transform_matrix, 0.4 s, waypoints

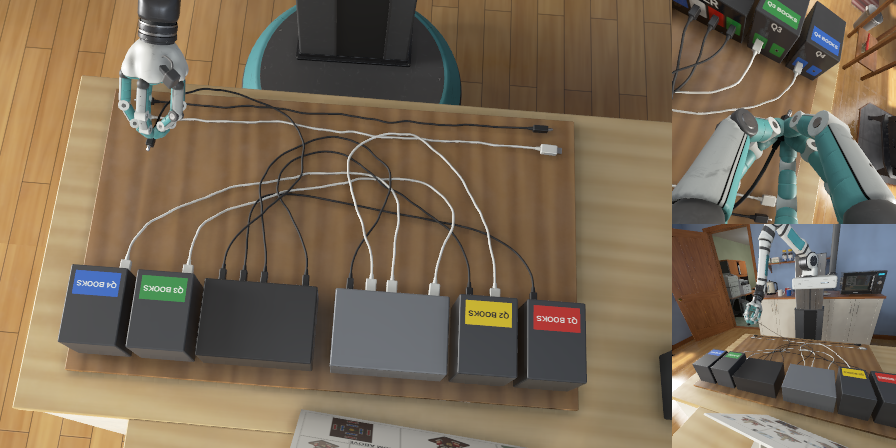R 535 -308 200, 72 -10 -69, -37 -89 -26, 6, tips 0 -10 144, 8 -3 143, 5 7 143, -4 13 145, -11 -8 145. Base. Camera 1075 31 1412, -31 -2 -95, -7 100 0
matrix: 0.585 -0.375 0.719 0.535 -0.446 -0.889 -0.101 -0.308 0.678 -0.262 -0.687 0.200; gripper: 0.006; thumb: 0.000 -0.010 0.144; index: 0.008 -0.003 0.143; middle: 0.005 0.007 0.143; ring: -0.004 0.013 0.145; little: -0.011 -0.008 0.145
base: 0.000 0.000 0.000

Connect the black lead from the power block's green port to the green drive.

matrix: 0.642 -0.233 0.731 0.651 -0.356 -0.934 0.015 -0.295 0.680 -0.270 -0.682 0.111; gripper: 0.000; thumb: 0.000 -0.002 0.138; index: -0.004 0.002 0.133; middle: -0.003 -0.004 0.134; ring: 0.004 -0.005 0.133; little: 0.005 0.002 0.133
